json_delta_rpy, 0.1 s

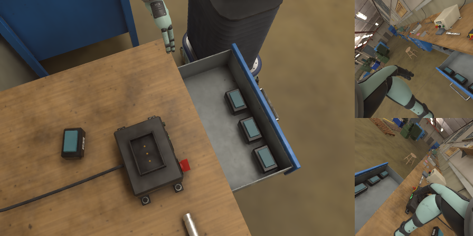R 373 -453 1120, 0 4 -100, 100 -7 0, 81, tips 13 -10 103, 18 89 104, 3 90 105. L 464 -42 1267, 0 0 -100, -100 0 0, 81, tips 13 10 103, 18 -89 104, 3 -90 105. Camera 887 -605 1867, -33 11 -94, 36 93 -1

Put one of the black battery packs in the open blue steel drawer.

{"right": {"position": {"x": 11.7, "y": -12.3, "z": -6.9}, "rotation": {"roll": 2.5, "pitch": 0.0, "yaw": -5.5}}}
